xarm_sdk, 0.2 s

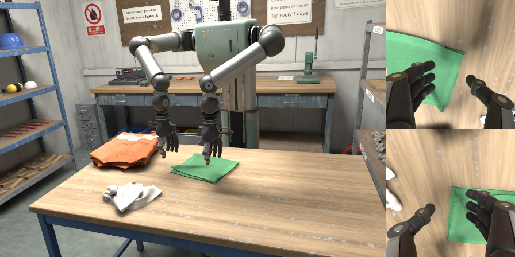R 569 -88 911, 0 3 -100, -100 -6 0, 54, tips 0 -37 145, 23 35 147, 0 35 147, -23 35 147. L 551 122 909, 0 -3 -100, 100 7 0, 54, tips 0 36 145, 23 -35 147, 0 -35 147, -23 -35 147. Base. Camera 1580 654 1449, -81 -48 -33, -48 87 -8
right.set_servo_cartesian([569.1, -88.2, 910.8, -179.8, 1.5, -86.7])
right.set_gripper_position(363)
right.move_thumb(0.0, -36.7, 145.1)
right.move_index(23.0, 35.2, 146.6)
right.move_middle(0.0, 34.9, 146.5)
right.move_ring(-23.0, 34.8, 146.8)
left.set_servo_cartesian([551.2, 122.1, 908.6, 179.9, 2.0, 93.8])
left.set_gripper_position(362)
left.move_thumb(0.0, 36.4, 145.3)
left.move_index(23.0, -35.1, 146.7)
left.move_middle(0.0, -35.0, 146.7)
left.move_ring(-23.0, -35.1, 146.6)
base.move(0.0, 0.0, 0.0)

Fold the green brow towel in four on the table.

right.set_servo_cartesian([569.4, -80.1, 909.0, -179.6, 1.1, -77.7])
right.set_gripper_position(368)
right.move_thumb(0.0, -37.5, 145.1)
right.move_index(23.0, 35.5, 146.6)
right.move_middle(0.0, 35.3, 146.6)
right.move_ring(-23.0, 35.2, 146.9)
left.set_servo_cartesian([528.4, 118.9, 907.0, 180.3, 1.5, 102.8])
left.set_gripper_position(365)
left.move_thumb(0.0, 36.1, 145.3)
left.move_index(23.0, -35.5, 146.8)
left.move_middle(0.0, -35.4, 146.8)
left.move_ring(-23.0, -35.5, 146.6)
